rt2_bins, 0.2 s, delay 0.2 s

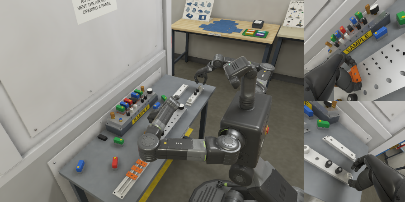R 431 -468 78, 0 0 -100, 100 0 0, 32, tips 15 23 125, 24 70 125, 6 70 125, -10 40 66, -21 39 60. L 490 59 59, 0 -1 -100, -100 -1 0, 54, tips 15 -12 124, 24 -80 125, 6 -81 125, -10 -43 56, -22 -42 50. Base. Camera -56 893 970, 46 -66 -60, -84 -53 -6

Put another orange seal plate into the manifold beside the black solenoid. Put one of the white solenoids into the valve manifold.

0 128 128 115 128 128 128 187 128 132 128 128 125 128 128 124 128 128 128 128 128 128 128 128 128 124 128 128 128 153 128 128 128 128 128 128 128 128 128 128 128 128 128 128 128 128 128 128
